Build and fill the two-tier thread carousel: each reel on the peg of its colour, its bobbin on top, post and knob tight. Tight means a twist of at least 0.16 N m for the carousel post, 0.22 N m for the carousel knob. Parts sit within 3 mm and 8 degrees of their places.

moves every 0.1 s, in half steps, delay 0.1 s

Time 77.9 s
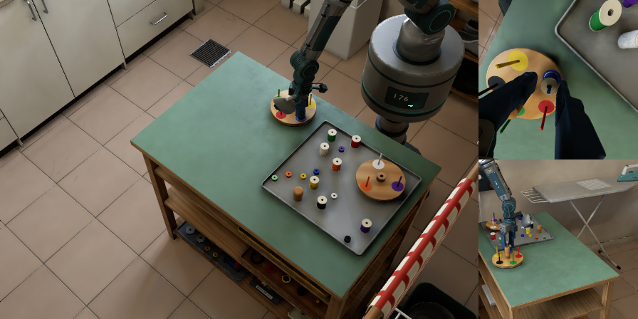C555 R544863558500600500467500405037e589717577

R510452467500470500500
R510470457500470500500
R512484449500468500500
R515490442500466500503
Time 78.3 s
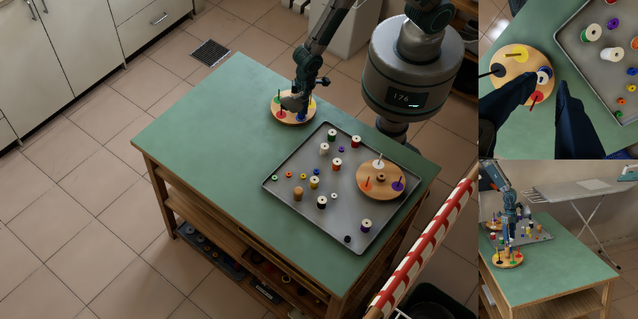C555 R546853551500600500487500401037e596712576

R517496435500464500503
R518500427498464500500
R519504423498464498500
R518504419498464498500
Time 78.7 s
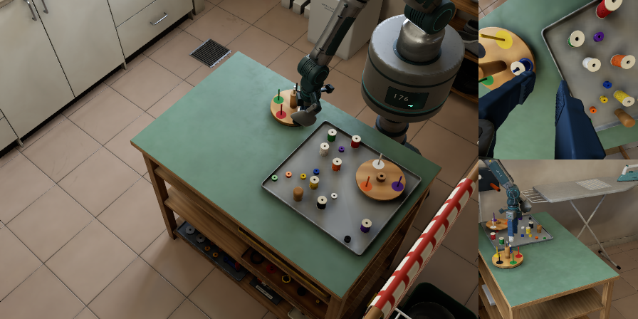C555 R549853537499600500513501401040e598713568

R518506419498464500500
R520504418498464500500
R521504422500464500500
R517506425500464500500
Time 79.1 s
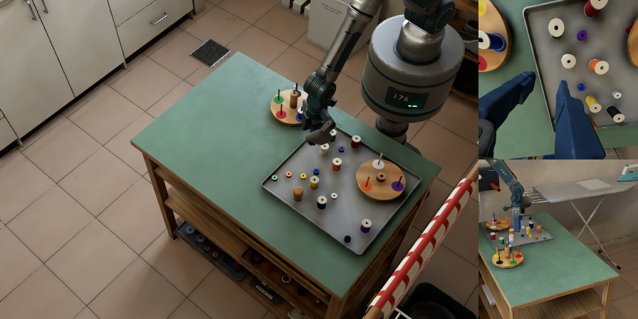C555 R552854519500600500539500408040e600718559

R515510434498464500500
R515514444498466498500
R513522454498472498500
R509528465498478500503
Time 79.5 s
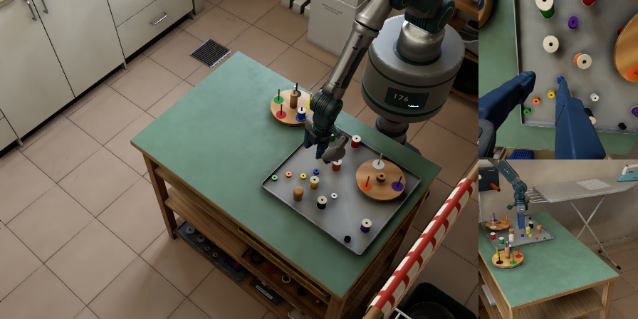C555 R555857504500600501562501422040e601723550

R506526480498484500500
R503518493498492500500
R502510502
hold
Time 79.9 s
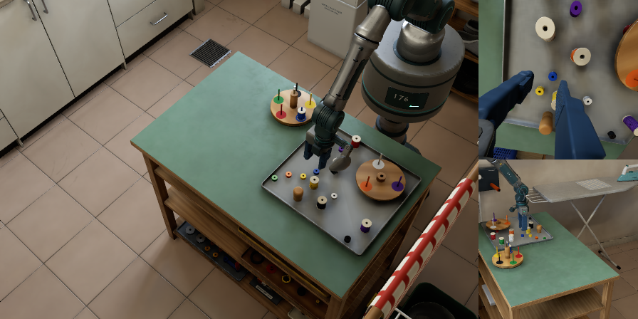C555 R556863499500600500572500430043e600728546

R502498502
hold
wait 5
R503504504500500500496
R503514505500500500491
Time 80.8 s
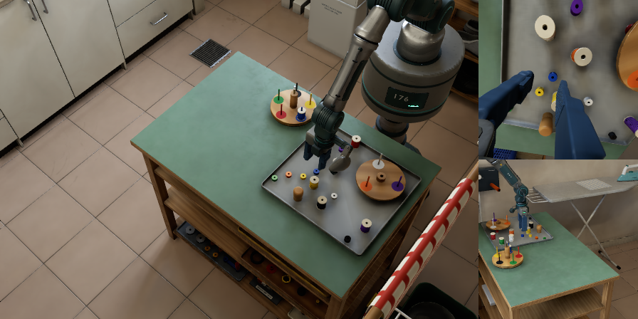C555 R556863499500600500571500430043e600728546

R503526504
R502536502500500500495
R502540502
R502538502
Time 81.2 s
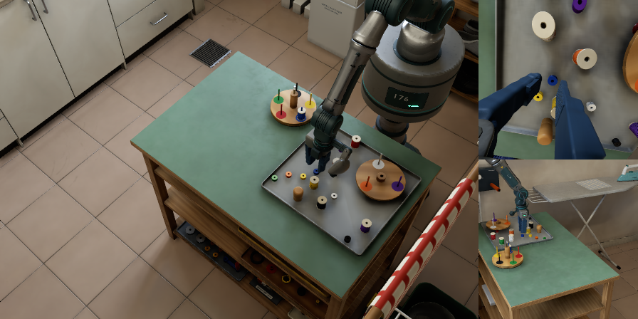C555 R556869500500600500571500430029e598731544

R500528502
R502516502
R500508502
R500506502500500502497
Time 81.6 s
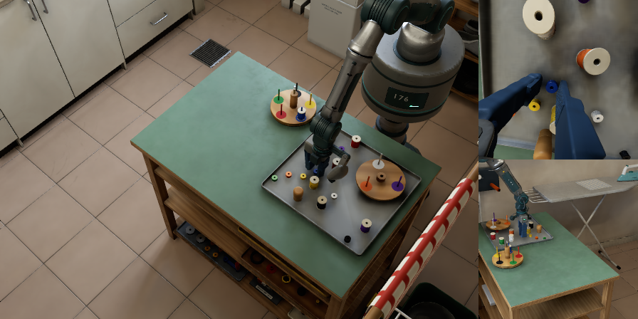C555 R556876500500600500571500430029e596736542

hold
R502502502
hold
R502502502500500500488
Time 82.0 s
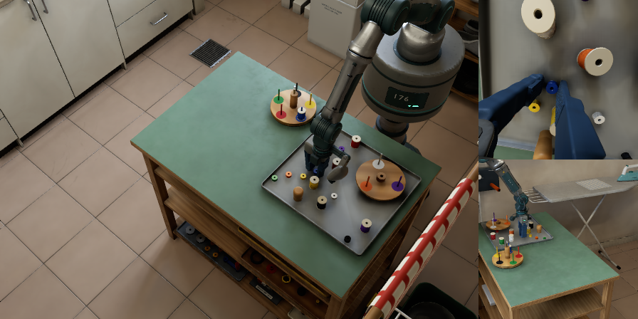C555 R556876500500600500571500430026e596736542

hold
hold
hold
R502502502500500500494
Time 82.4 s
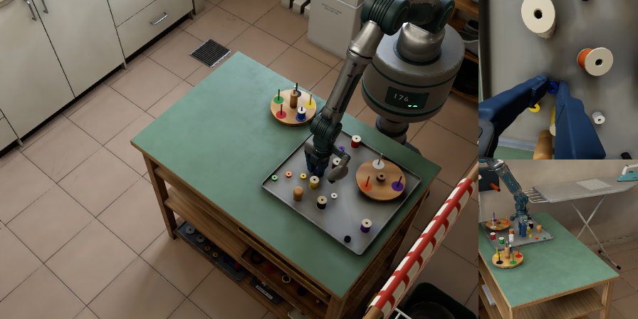C555 R556876500500600500571500430018e596736542

hold
hold
R502482508500496500500
R502460518500494500500
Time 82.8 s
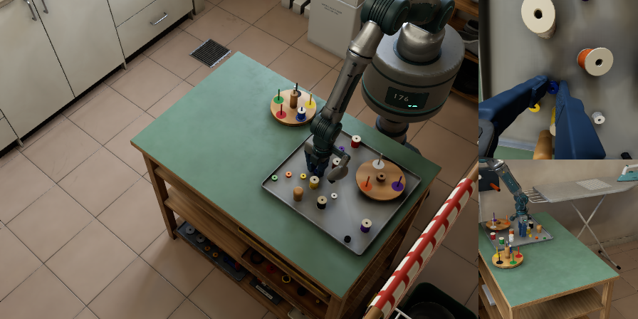C555 R556876500500600500572500430018e596736542

R496438542500490500500
R494432569500486498500
R490440590500484498500
R490452602502484500500
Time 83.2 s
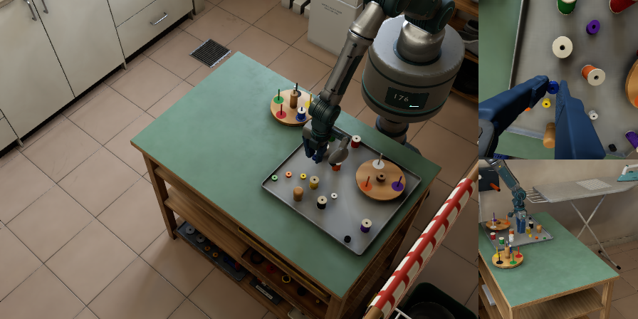C555 R555864510500600499577499437018e597727550

R489458604502486500500
R487460607502486500500
R487462609502486500500
R487464609502486500500
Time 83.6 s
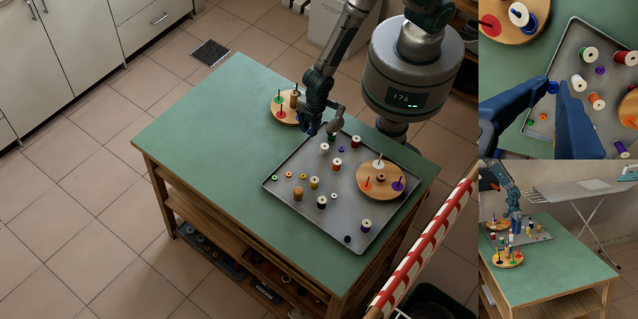C555 R552856533500600499584499446018e598716564

R489468604502486500500
R489474598502486500500
R490490582502488500500
R494508560502490500500
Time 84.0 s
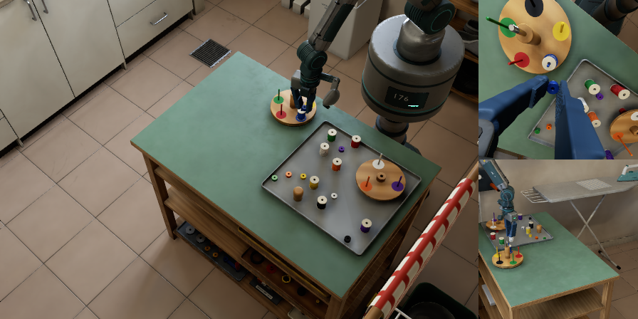C555 R549850554500600499589499455018e599709577

R497518533502492502500
R500518512
R503512504
hold
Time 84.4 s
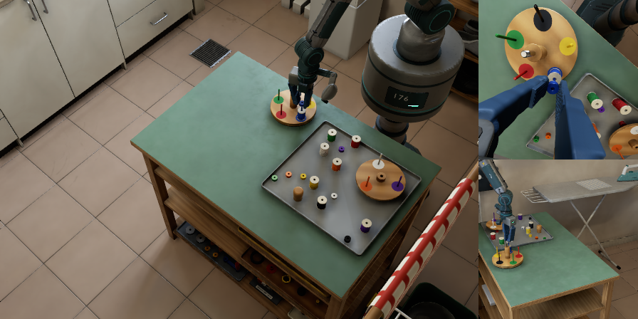C555 R548854560500600500591500459018e596710581

hold
R502498502
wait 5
R502500500
R502506500
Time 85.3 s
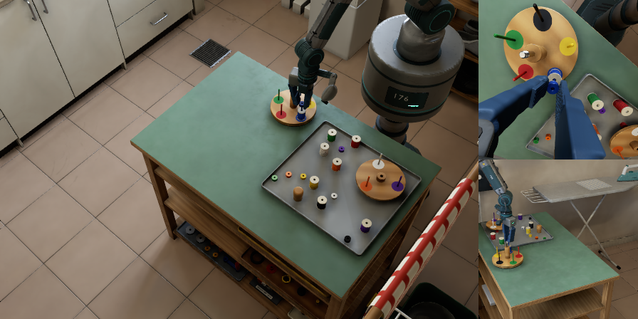C555 R548855560500600500591500459018e596711580

R504510499
R504512499
R502516502
R502518502
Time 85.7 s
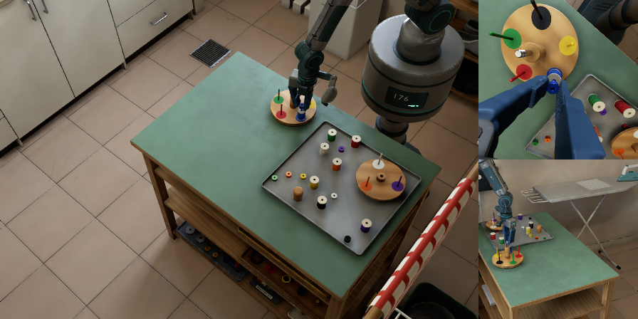C555 R548857560500600500591500459018e594712580

R502518502
R502512502
R502508500
R502506500
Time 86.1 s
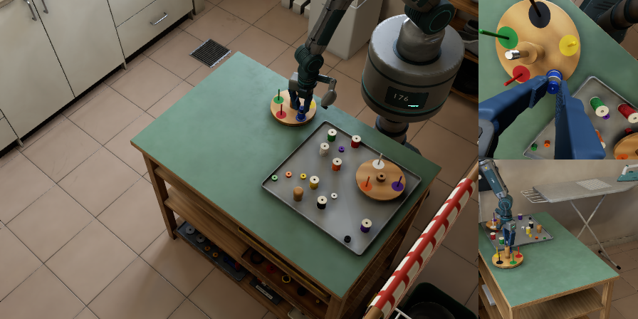C555 R548861560500600500591500459018e592714579

hold
hold
R502500502500500500510
R502500502500500500509
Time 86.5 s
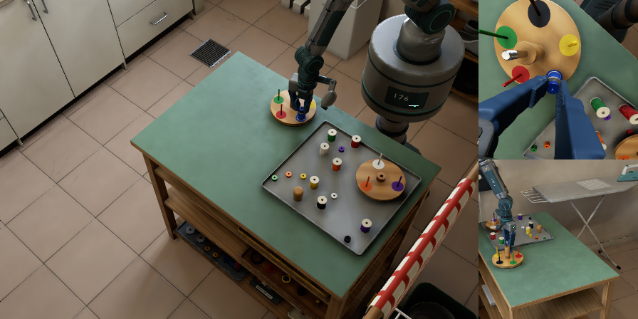C555 R548862560500600500591500459018e591715578

hold
hold
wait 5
R504494499
R504478499
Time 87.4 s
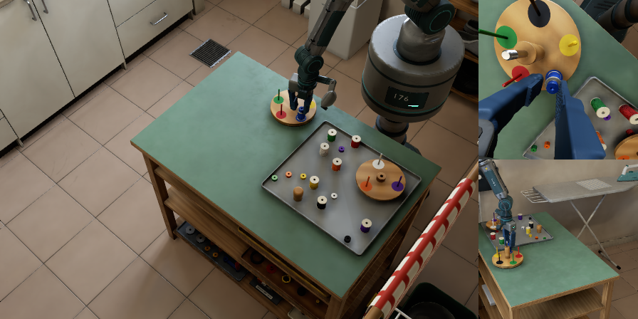C555 R548862560500600500591500459027e591715578

R504462497
R505454483500502500500
R507458462500506500503
R507472433500508500500
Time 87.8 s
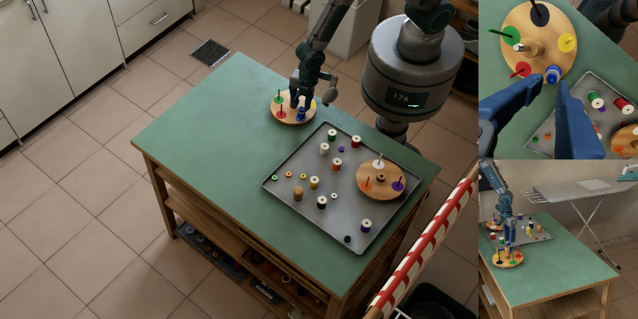C555 R548854557500600500591500458027e595711579

R508488411500510500505
R508500400500510500500
R510504398500508500500
R510504398498508500500
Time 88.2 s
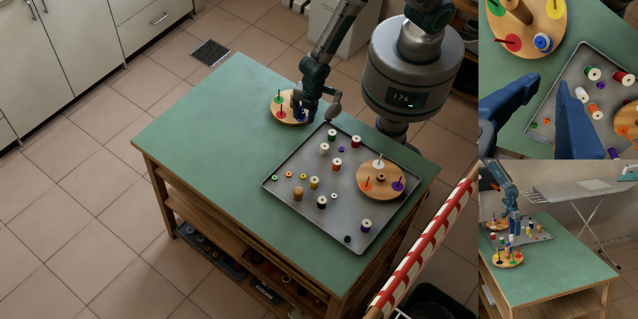C555 R550853538500600501587501451032e599712570

R510502398498508500504
R510502398498508500500
R510504398498510500500
R510504398498510498500
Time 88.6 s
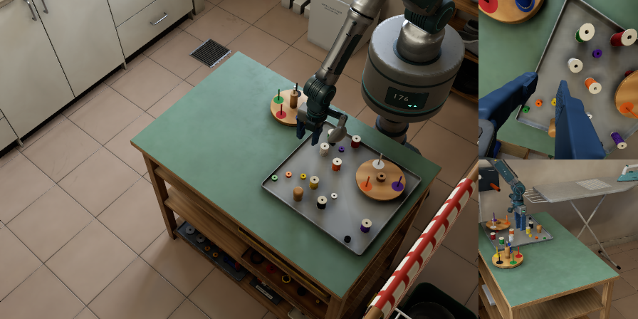C555 R552854516500600501584501446036e600718559

R510504398498508500504
R509508402498508500500
R508514411498510500500
R506524431498508500500
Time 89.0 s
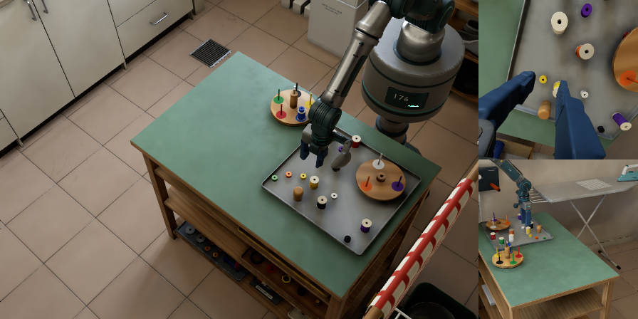C555 R553856494500600501580500440040e601726547

R507530454498506500500
R504526479
R503518493
R502508500
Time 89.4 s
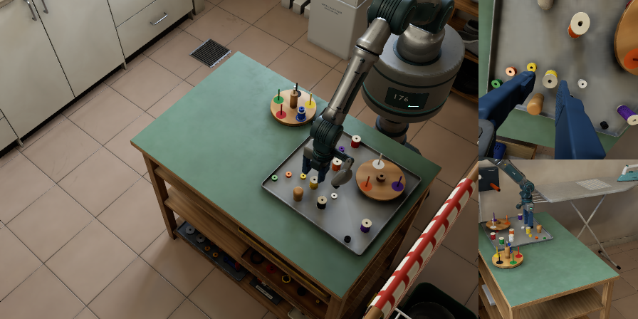C555 R554862485500600501578500437040e600734540

R502502502
hold
R502498502
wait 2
R502514502498500500497
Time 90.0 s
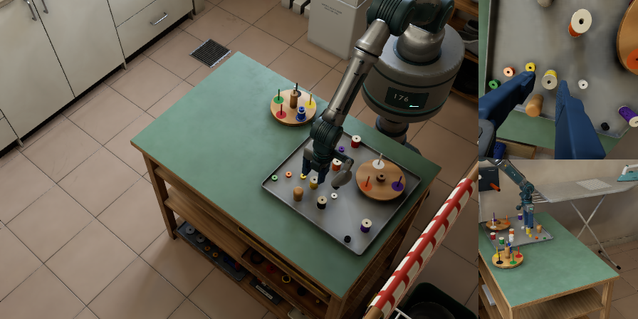C555 R554863485500600500578500437040e599735539

R502530502
R503532504
R503522504
R501512504
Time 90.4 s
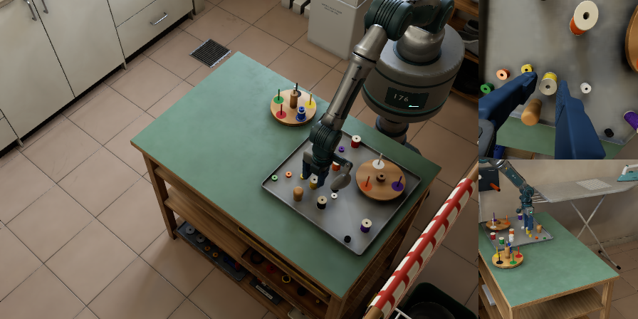C555 R554869485500600500578499437037e598738538

R500508502
hold
hold
R502496502500500502486
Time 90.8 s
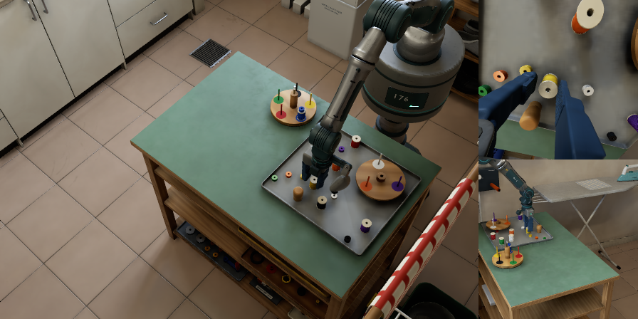C555 R554871485500600499578499437037e598740538

hold
hold
hold
hold
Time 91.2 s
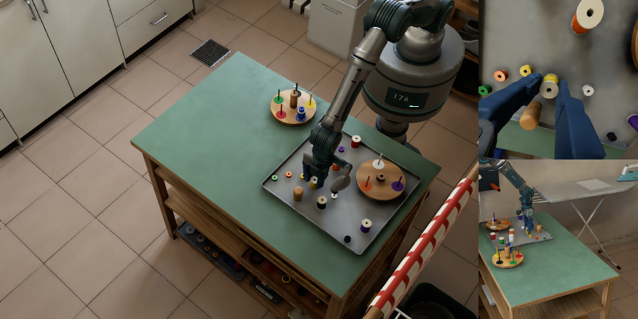C555 R554871485500600500578500437029e598739538

hold
hold
R502498502500500500490
hold
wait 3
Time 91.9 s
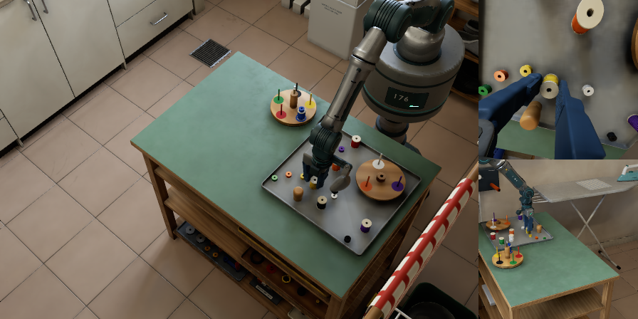C555 R554871485500600500578500437029e598740537

R502478512
R503460524
R505450554
R507454584
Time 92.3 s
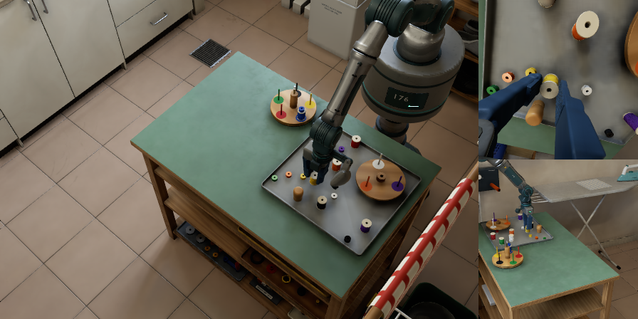C555 R554866489499600499578500437029e599736540

R509458602
R508464609
R508468611
R508470611
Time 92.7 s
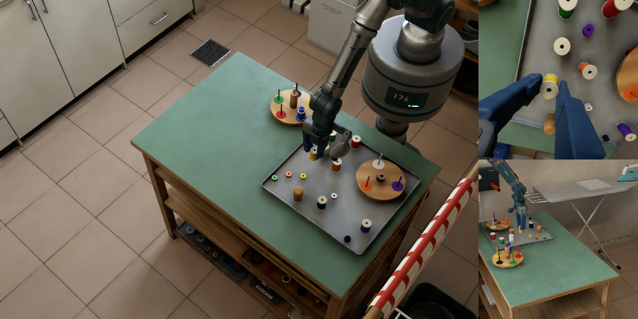C555 R555858510499600499578500437029e600722552

R508468611
R509468613
R509468613
R509468613
